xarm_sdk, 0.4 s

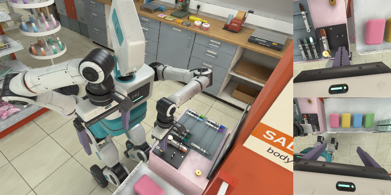R 336 -284 307, 0 0 -100, 0 -100 0, 128. L 386 -31 37, 10 1 -100, 16 -99 0, 3. Base. Camera 645 -452 785, -51 54 -67, 69 72 6
right.set_servo_cartesian([336.3, -284.5, 307.0, -180.0, 0.0, 0.0])
right.set_gripper_position(850)
left.set_servo_cartesian([385.6, -30.7, 37.3, 179.9, -5.5, 9.2])
left.set_gripper_position(22)
base.move(0.0, 0.0, 0.0)

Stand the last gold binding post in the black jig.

right.set_servo_cartesian([336.4, -284.5, 306.8, -180.0, 0.0, -0.1])
left.set_servo_cartesian([386.5, -33.0, 36.3, 179.9, -5.4, 9.1])
left.set_gripper_position(0)
base.move(-0.2, 0.0, 0.0)
